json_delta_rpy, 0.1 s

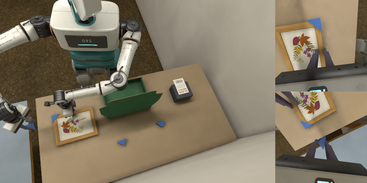R 507 -331 948, 0 0 -100, 92 -38 0, 33. L 417 -128 877, -1 0 -100, -97 -25 1, 22. Base. Camera 746 158 1959, -40 11 -91, 5 99 10

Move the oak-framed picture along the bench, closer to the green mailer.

{"right": {"grip": 0.15}, "left": {"position": {"x": -0.1, "y": -0.1, "z": -0.6}, "grip": 0.07}}
